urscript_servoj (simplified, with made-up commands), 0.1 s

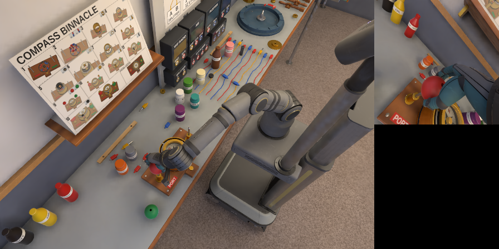R joints -57 45 18 65 -53 65 88, 364 487 154, 0 1 -100, 100 1 0, 47, tips 12 9 104, 20 68 105, 5 69 105. Torso joints 528. Base. Camera 66 742 1069, 29 -45 -85, -83 -56 1
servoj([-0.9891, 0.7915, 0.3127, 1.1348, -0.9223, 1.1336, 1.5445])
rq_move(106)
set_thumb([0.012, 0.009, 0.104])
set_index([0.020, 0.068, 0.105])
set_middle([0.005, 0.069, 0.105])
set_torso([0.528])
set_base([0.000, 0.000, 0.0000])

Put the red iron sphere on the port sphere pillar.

servoj([-0.9861, 0.8328, 0.3115, 1.1733, -0.9628, 1.0814, 1.6081])
rq_move(153)
set_thumb([0.014, 0.039, 0.097])
set_index([0.018, 0.052, 0.102])
set_middle([0.005, 0.054, 0.101])
set_base([0.000, 0.000, 0.0001])
